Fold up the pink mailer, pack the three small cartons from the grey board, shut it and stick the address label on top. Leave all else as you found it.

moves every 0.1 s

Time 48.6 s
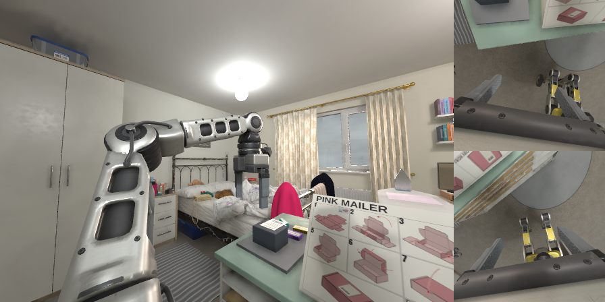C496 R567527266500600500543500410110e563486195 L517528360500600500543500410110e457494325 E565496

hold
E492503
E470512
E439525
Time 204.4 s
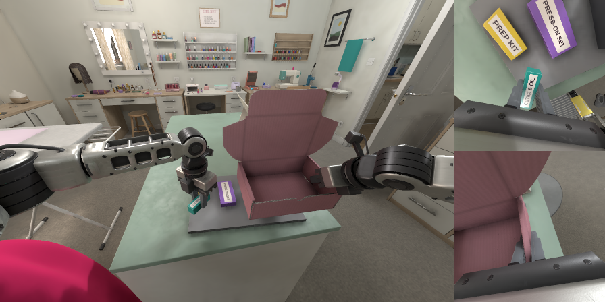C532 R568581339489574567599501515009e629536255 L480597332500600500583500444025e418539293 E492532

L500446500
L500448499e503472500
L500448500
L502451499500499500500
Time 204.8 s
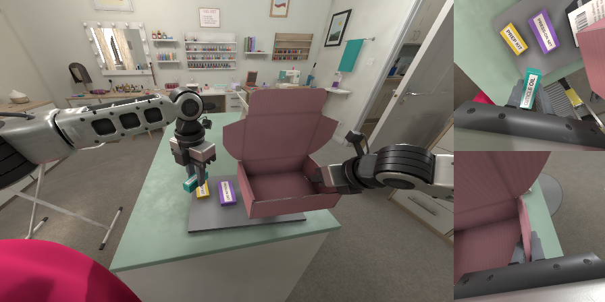C532 R568580339489573567599501515009e629536255 L479573332500600500583500444025e419527293 E492532

R498499500 L509467492500493500500
R497500499 L517484484500488501500
R496500499 L522491481500485500500
R495500499 L524492482500484500500
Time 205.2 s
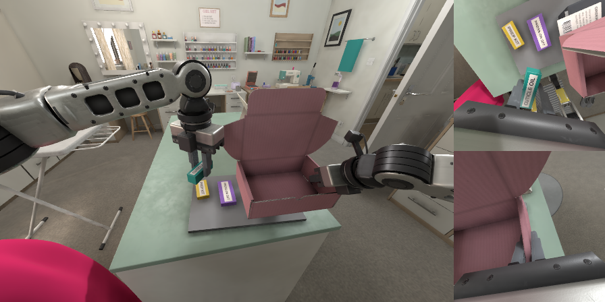C532 R567580339489573567599501515009e628536256 L486564326500600500590500457025e423522293 E492532

R495500500500499500500 L527495490500484500500
R495500500 L530499500499483500500e527493505
R496500499 L532501505499483499500
R495499499 L533500505500483499500
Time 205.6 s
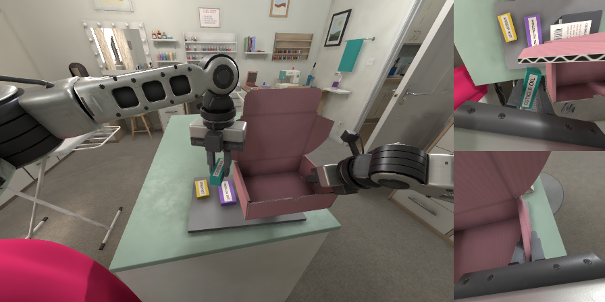C532 R565580339489574567599500516009e628536258 L498562325500600499598500481025e433519295 E492532

R495499499 L533500505501483500500
R496500500 L533500506501483500500
R496500500 L533500506500483500500
R496500499 L530503504500484500500
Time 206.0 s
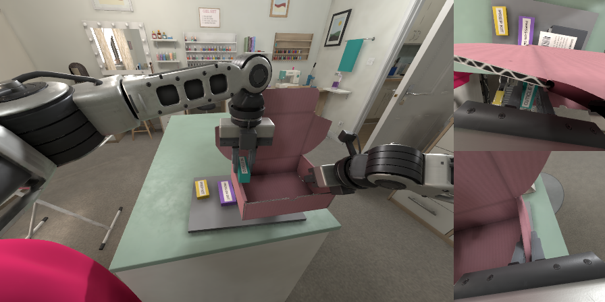C532 R563580338489574567599500516009e628536260 L512562327500600499600500507025e448518296 E492532

R497500499 L519516502501490500500
L507531501
L500538501e496517504
L499537500e495516503
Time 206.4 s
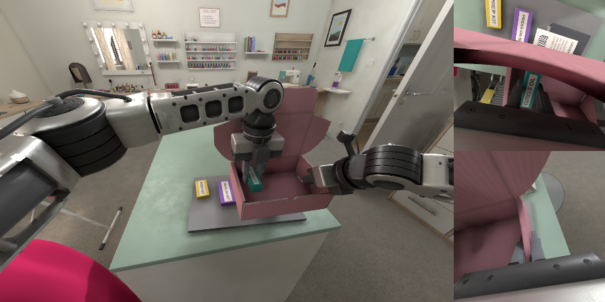C532 R562580338489574567599500516009e627536260 L517573328500600500599500516025e452524297 E492532

L500530500e497513502
L500522500500500500510
L500511500500500500509
hold
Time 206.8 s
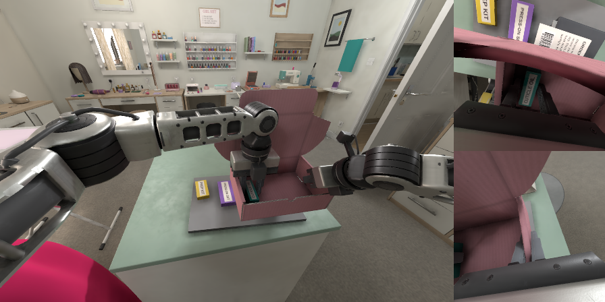C532 R562580338489574567599500516009e627536260 L517583328500600500599500516035e452528298 E492532

hold
hold
R500499500500500501500
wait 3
L500480500
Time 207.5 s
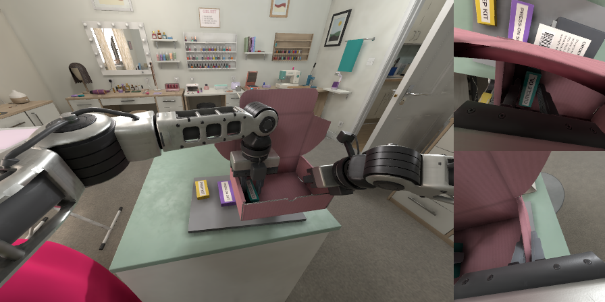C532 R562580338489574567599501516009e627536260 L517583328500600500599500515034e452528298 E492532

L500460500
L500451499
L497456499
R504500500 L485473498
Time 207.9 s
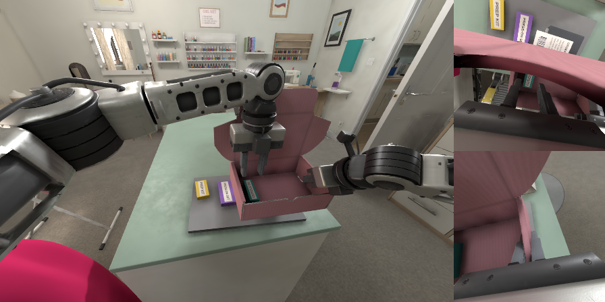C532 R562580338489573567599501516009e627536260 L516564327500600500599500515034e452520296 E492532

R509500501 L471490496e471493500
R511500502 L463499494e461497499
R512499502 L463501494499501500500e461498497
R512499502 L464501494e463501496
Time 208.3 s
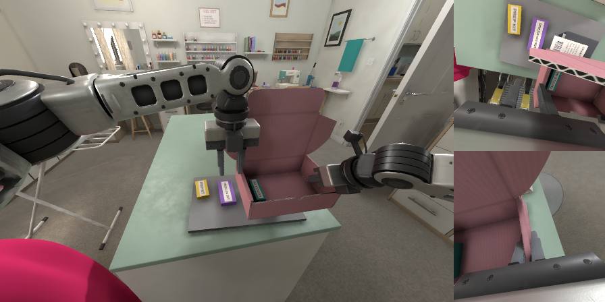C532 R567580339489573567599501516009e628536256 L501563325500600500599500515034e438518296 E492532

R512499501 L464500494
R511500501 L464500494
R511500502 L464500494500501500500
R511500501 L463500494
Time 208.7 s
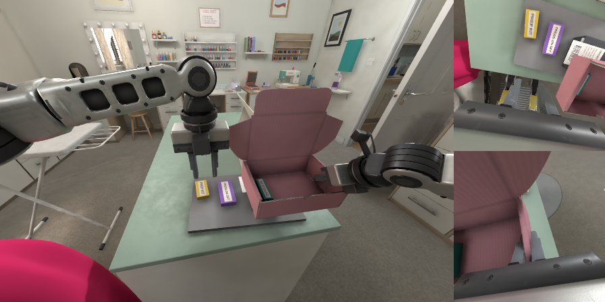C532 R572580340489574567599501516009e629536252 L486563322500600500599499514034e423519293 E492532

R511499501 L467501498500501500535
R512499501 L489505515
R512500502 L512510533
R512501502 L524514541499500501500
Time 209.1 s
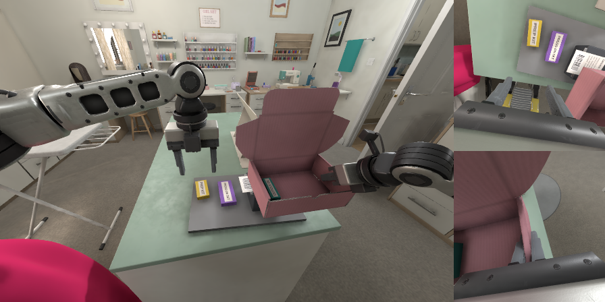C532 R577580340489574567599501516009e630536249 L483566331501600500599499513069e420521292 E492532

R511500502 L524514542
R511499501 L524513542
R511500501e502502493 L524513541501501500500
R509500501e500504495 L521511535e547503503
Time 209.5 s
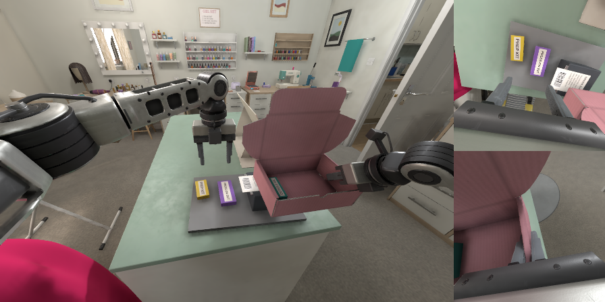C532 R582580341489574567599501516009e630535246 L493571348500600499599500512069e440524297 E492532

R507499501 L516508528
R506499501 L513506525
R505501500 L511514519
R503500500 L507530510
